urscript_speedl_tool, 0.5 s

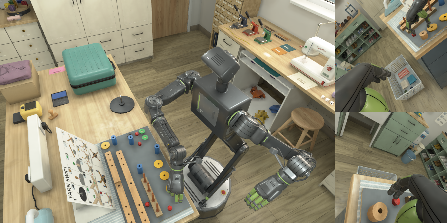R 55 1079 474, 0 100 1, -7 1 -100, 58, tips 15 10 124, 24 83 125, 6 83 125, -10 40 66, -22 39 60. L 392 945 405, 0 100 0, 92 0 40, 96, tips 15 12 123, 21 -106 124, 4 -106 125, -13 -107 122, -28 -104 102. Base. Camera 1150, 0 72 69, 100 0 0

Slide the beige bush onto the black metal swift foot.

speedl(in_tool([0.002, 0.004, 0.042, 0.00, 0.00, 0.01]), a=5) # right
rq_move(101) # right
set_thumb([0.000, 0.000, 0.000]) # right
set_index([0.000, 0.000, 0.000]) # right
set_middle([0.000, 0.000, 0.000]) # right
set_ring([0.000, 0.000, 0.000]) # right
set_little([0.000, 0.000, 0.000]) # right
speedl(in_tool([0.000, 0.000, 0.000, 0.00, 0.00, 0.00]), a=5) # left
rq_move(0) # left
set_thumb([0.000, 0.000, 0.000]) # left
set_index([0.000, 0.000, 0.000]) # left
set_middle([0.000, 0.000, 0.000]) # left
set_ring([0.000, 0.000, 0.000]) # left
set_little([0.000, 0.000, 0.000]) # left
set_base([0.000, 0.000, 0.000])
